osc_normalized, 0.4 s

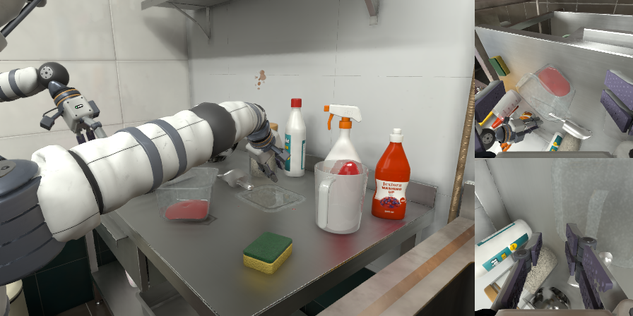R 733 -181 83, 66 4 -75, -70 38 -60, 32. L 397 129 168, 8 -56 -82, 34 79 -51, 120. Camera -94 -567 373, 82 51 -27, 52 -85 -2

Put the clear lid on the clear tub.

[-0.001, -0.017, -0.075, -0.058, -0.004, 0.053, 1.00, 0.000, 0.000, 0.000, 0.000, 0.000, 0.000, -1.00]
